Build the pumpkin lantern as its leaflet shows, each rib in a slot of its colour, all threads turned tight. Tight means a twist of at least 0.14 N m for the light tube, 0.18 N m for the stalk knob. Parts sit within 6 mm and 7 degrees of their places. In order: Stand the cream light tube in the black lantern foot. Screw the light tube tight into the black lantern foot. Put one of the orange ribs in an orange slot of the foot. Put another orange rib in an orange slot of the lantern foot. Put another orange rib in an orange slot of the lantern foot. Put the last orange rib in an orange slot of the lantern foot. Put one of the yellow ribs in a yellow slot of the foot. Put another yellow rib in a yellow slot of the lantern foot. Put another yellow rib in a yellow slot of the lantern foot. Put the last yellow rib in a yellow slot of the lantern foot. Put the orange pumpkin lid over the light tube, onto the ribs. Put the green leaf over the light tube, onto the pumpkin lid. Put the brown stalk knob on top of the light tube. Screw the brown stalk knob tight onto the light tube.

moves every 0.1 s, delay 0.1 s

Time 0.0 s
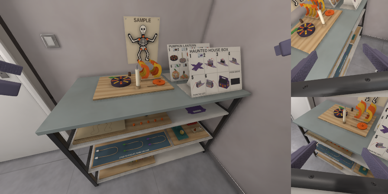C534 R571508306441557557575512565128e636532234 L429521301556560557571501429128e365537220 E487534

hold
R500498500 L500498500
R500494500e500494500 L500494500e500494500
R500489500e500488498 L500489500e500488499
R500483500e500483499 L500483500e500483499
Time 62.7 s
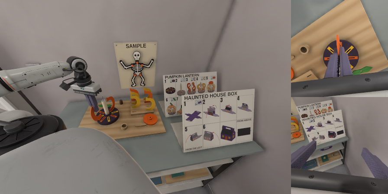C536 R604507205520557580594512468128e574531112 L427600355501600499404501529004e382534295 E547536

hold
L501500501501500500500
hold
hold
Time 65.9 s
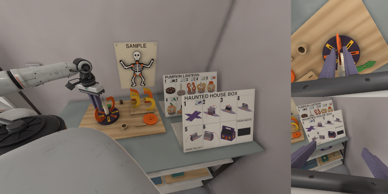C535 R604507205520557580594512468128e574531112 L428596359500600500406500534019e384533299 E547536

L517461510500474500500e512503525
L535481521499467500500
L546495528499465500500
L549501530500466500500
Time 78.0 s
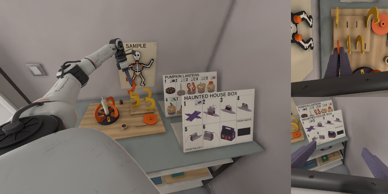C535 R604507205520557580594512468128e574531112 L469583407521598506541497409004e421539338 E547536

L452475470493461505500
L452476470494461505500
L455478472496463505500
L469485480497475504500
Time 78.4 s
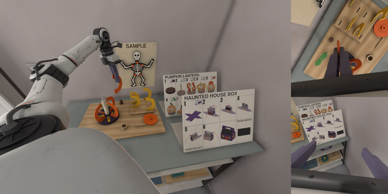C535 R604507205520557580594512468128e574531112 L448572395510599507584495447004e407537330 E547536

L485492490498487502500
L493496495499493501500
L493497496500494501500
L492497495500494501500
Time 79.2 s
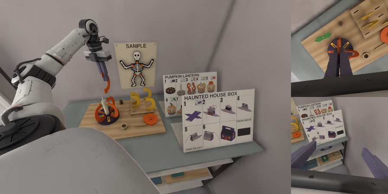C535 R604507205520557580594512468128e574531112 L438567388504600506597498474004e404537327 E547536

L493496495500494501500
L493496495500494501500e495493493
L491496494500493501500e493489491
L479492487500481502500e485478481
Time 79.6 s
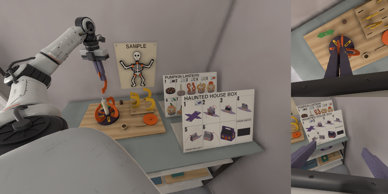C535 R604507205520557580594512468128e574531112 L435565386501600507599500483004e401535324 E547536

L464488479501466504500e476464464
L465501479503458505500e478452456
L474524484504455505500e487458463
L485544492505456504500e494479479
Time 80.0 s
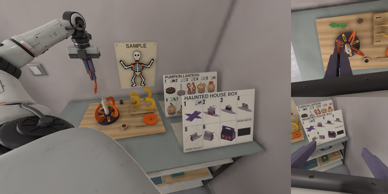C535 R604507205520557580594512468128e575531113 L421564378491599508594506535004e392516308 E547536

L494555498506459504500
L497559500507461504500
L498558500509462504500
L499551500507471503500
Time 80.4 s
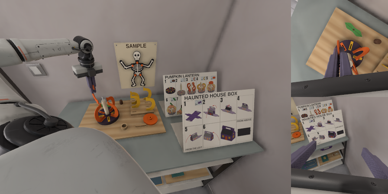C535 R604507205520557580594512468128e575531112 L418588377479597509556504583004e393515308 E547536

L500542500505483501500
L500525500503492500500
L500509500
hold
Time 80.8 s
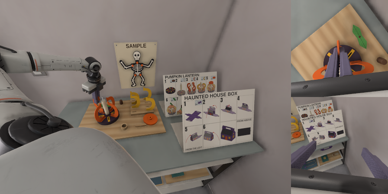C535 R604507205520557580594512468128e575531112 L418603377475596510535499594004e394517310 E547536

hold
hold
L499500500499500501500
L499501500
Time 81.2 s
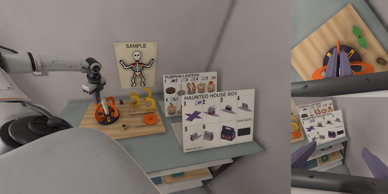C535 R604507205520557580594512468128e575531112 L418603377475596509535500594004e394517311 E547536

L500503500
L500505500
L500506500
L500506500
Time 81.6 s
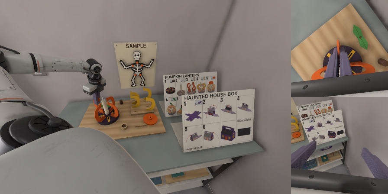C535 R604507205520557580594512468128e575531112 L418605377475596509535500594004e394517312 E547536

L500506500
L500506500
L500506500
hold
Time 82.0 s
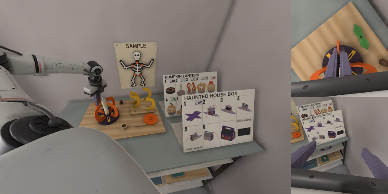C535 R604507205520557580594512468128e575531112 L418608377475596509535501594004e395518312 E547536

hold
hold
hold
hold
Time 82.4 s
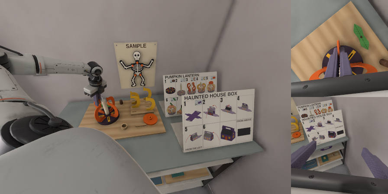C535 R604507205520557580594512468128e575531112 L418608377475596509535500594004e395518312 E547536

hold
L499501500500500500514
hold
hold
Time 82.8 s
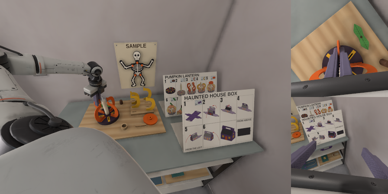C535 R604507205520557580594512468128e575531112 L418608377475596509535500594004e394518312 E547536

hold
hold
hold
L501494500
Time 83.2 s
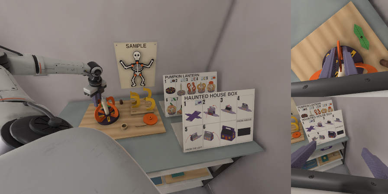C535 R604507205520557580594512468128e575531112 L418608377475596509535500594018e395518312 E547536

L501473500e497498495
L501452500500499499500
L502444500500497496500
L508448503500495494500
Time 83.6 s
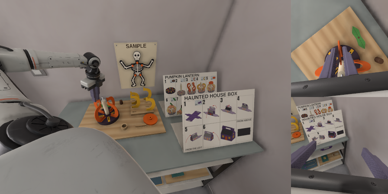C535 R604507205520557580594512468128e575531112 L418591377477597509534499594018e393516309 E547536

L527466511500492492500
L545485519500491490500
L554497524500491490500e519533537
L556501524500491490500e525546541
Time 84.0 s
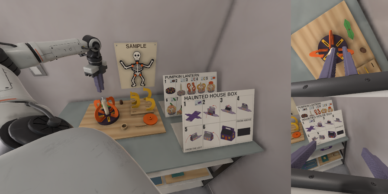C535 R604507205520557580594512468128e575531112 L435581384490599507521495598018e398523319 E547536

L556502524500491490500e534560542
L555502524500491490500
L556502523499491491500e552547534
Re498499499 L557500523499491491500e548520526
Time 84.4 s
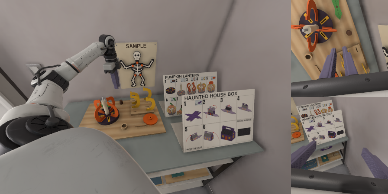C535 R604507205520557580594512468128e575531112 L459582393504600505507495600018e417547335 E547536

L557498524500492491500e542502520
L555499524500492491500e540495517
L555500524499491490500e542495515
L554502525499491490500
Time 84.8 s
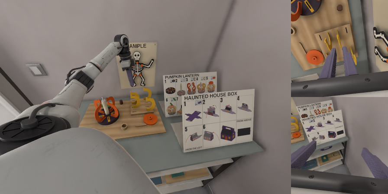C535 R604507205520557580594512468128e574531112 L483581403517598503494498600018e436547343 E547536

L548512527499493492500
L539522528499495494500
L524532524500497497500
L512535518
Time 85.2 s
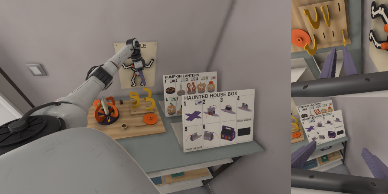C535 R604507205520557580594512468128e574531112 L499587413525597502486502599018e451545346 E547536

L503524511
hold
hold
hold
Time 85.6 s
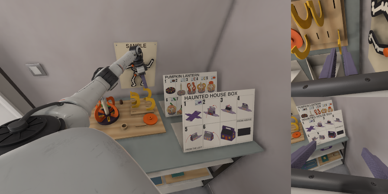C535 R604507205520557580594512468128e574531112 L501595416525597503486501599018e457546346 E547536

hold
L504519501
L507536502501499499500
L508537502
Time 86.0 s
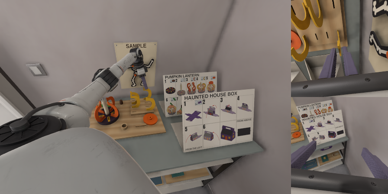C535 R604507205520557580594512468128e574531112 L503603417526597504485500599018e457549345 E547536

L506526502
L504514501
hold
hold
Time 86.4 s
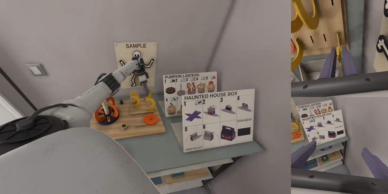C535 R604507205520557580594512468128e574531112 L504610417526596504485500599018e458552345 E547536

L500499500500500500482
hold
L500500500
hold
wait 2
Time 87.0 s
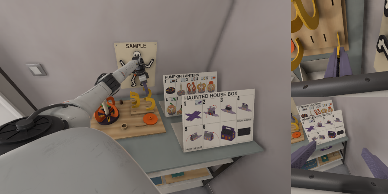C535 R604507205520557580594512468128e575531112 L504610417526596504485500599004e459552345 E547536

hold
hold
L500476499
L499451497
L497441492
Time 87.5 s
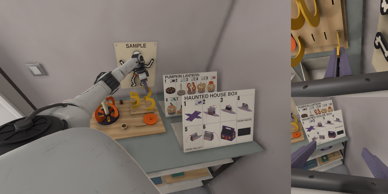C536 R604507205520557580594512468128e574531112 L504600416526596504485500599004e458548345 E547536

L495444487
L491447482499503500500
L484452478499506501500
L473464471500510502500
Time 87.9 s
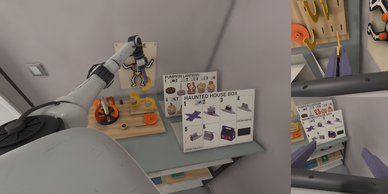C535 R604507205520557580594512468128e574531112 L500577409525597504489499599004e451542346 E547536

L464478465500515502500e456502494
L457489462499518502500e445497489
L455496461499520502500e443492485
L455498460498520501500
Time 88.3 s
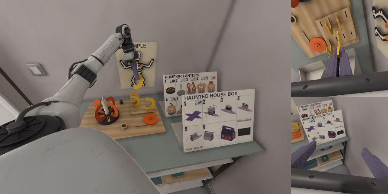C535 R604507205520557580594512468128e575531112 L483570394522597500513497599004e429540341 E547536

L455498460498520501500
L454498461499520501500
L454497461499520501500
L454497461498520501500
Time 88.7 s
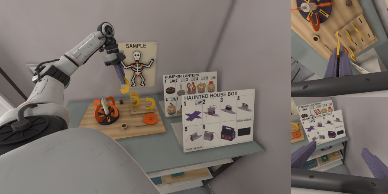C535 R604507205520557580594512468128e575531112 L465569379520598494538498593004e413539333 E547536

L455498461498521500500
L456504462498522500500
L459513465498524499500e470477460
L471531475497524499500e479479467
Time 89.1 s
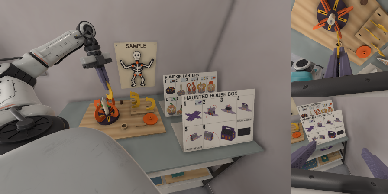C535 R604507205520557580594512468128e575531112 L444571361516598485569500573004e392530313 E547536

L485547486498523499500e490488482
L494556495498521498500
L498556499498519498500
L499548500499513499500
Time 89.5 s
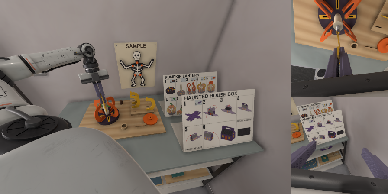C535 R604507205520557580594512468128e574531112 L440590357512597477586501550004e390527309 E547536

L499538500501507499500
L500521499501503499500
L500506500
hold
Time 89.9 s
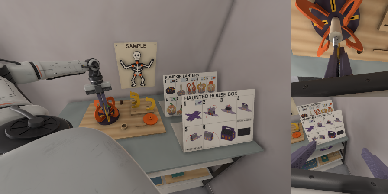C535 R604507205520557580594512468128e574531112 L440604357511596476591500541004e391528311 E547536

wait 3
L500500500
L500501500500500501500
L500503501
L500505501
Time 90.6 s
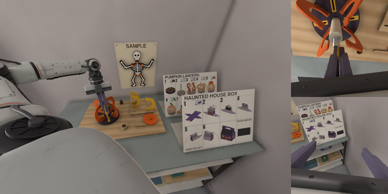C535 R604507205520557580594512468128e574531112 L439604357511597476591500541004e391528311 E547536

L500506500
L500506499
L499507500
L499506501
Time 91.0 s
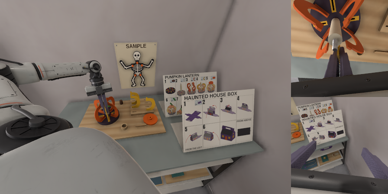C535 R604507205520557580594512468128e574531112 L440607357511597476591500541004e391528312 E547536

L500505501
L500505501
hold
hold
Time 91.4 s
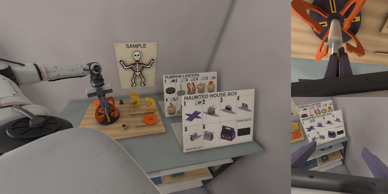C535 R604507205520557580594512468128e574531112 L439608357511596476591500541004e392528312 E547536

L500500500500500500500
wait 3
L500500500500500500514
hold
hold
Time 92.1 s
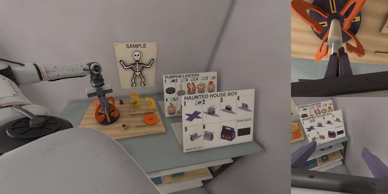C535 R604507205520557580594512468128e574531112 L440608357511596476591500541004e392528312 E547536

hold
hold
hold
L500492500
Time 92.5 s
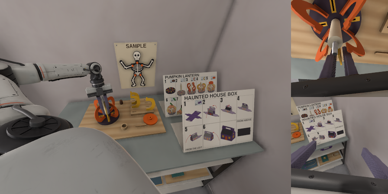C535 R604507205520557580594512468128e574531112 L440608357511596476591500541018e392528312 E547536

L500470501
L500451501500497501500
L501444501501488504500
L508451507502479507500
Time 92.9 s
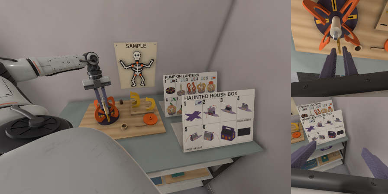C535 R604507205520557580594512468128e574531112 L440590358510597478588502548018e391527310 E547536

L523471520502471508500
L537491531503467508500
L544503536503467508500
L545506537504468507500
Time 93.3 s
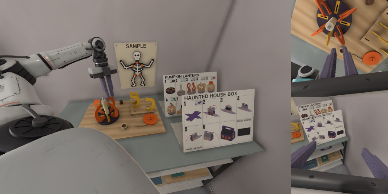C535 R604507205520557580594512468128e574531112 L451583367507599485561507579018e397530319 E547536

L545506537504469506500
L545506537505469506500e550526535
L545507537506468505500e551519528
L539511532506470504500e543512520
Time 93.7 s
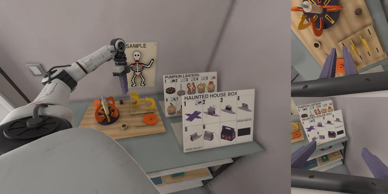C535 R604507205520557580594512468128e574531112 L473586385502600494512505599018e422545338 E547536

L524525520505476503500e520511507
L509529510504483502500
L502519503503491501500
hold
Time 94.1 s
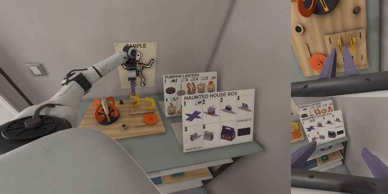C535 R604507205520557580594512468128e575531112 L479595390500600499486501599018e428549341 E547536

hold
hold
L499518501
L498536501
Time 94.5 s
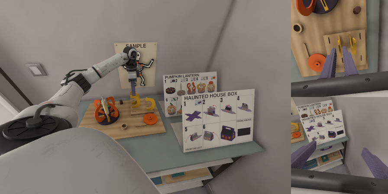C535 R604507205520557580594512468128e575531112 L479598391500600500485500599018e427549340 E547536

L498537500
L499527500
L499514500
hold
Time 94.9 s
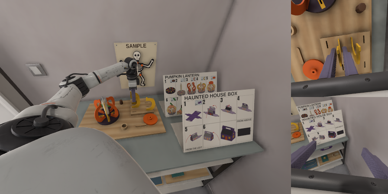C535 R604507205520557580594512468128e575531112 L479610390500600500485500599018e425552339 E547536

hold
L501500500499500500482
hold
hold
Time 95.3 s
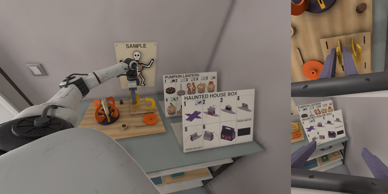C535 R604507205520557580594512468128e575531112 L479610391500600499485501599018e425552339 E547536

hold
hold
hold
hold
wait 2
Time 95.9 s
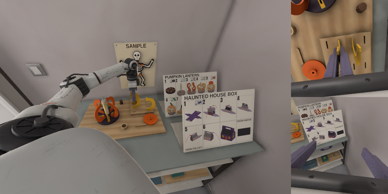C535 R604507205520557580594512468128e575531112 L479610390500600499485501599004e425552339 E547536

hold
L500474500
L498451500500498500500
L487450495500493500500
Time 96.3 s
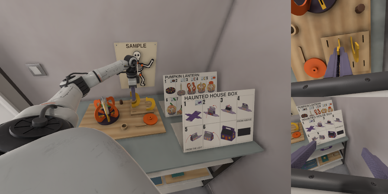C535 R604507205520557580594512468128e575531112 L478600391500600500484500599004e426550340 E547536

L474465488500490500500
L460488483500489500500
L450508479499490500500
L447516478499491500500
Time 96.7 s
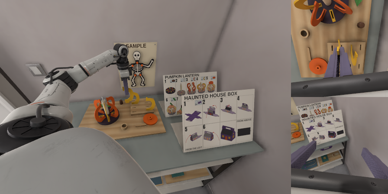C535 R604507205520557580594512468128e575531112 L463593384500600500469500595004e411542332 E547536

L449517478500491500500
L461521483500493500500
L475523489499495500500
L489516495
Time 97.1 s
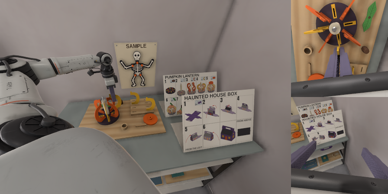C535 R604507205520557580594512468128e575531113 L446601377500600500460500592004e398530321 E547536

L497506499
hold
hold
L500500501
L499502501
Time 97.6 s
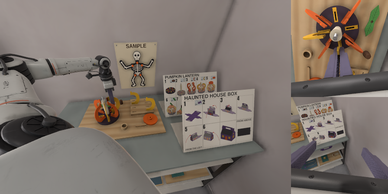C535 R604507205520557580594512468128e575531112 L445603376500600499459500591004e397528319 E547536

L499503500
L499504500
L499505500
L500506500
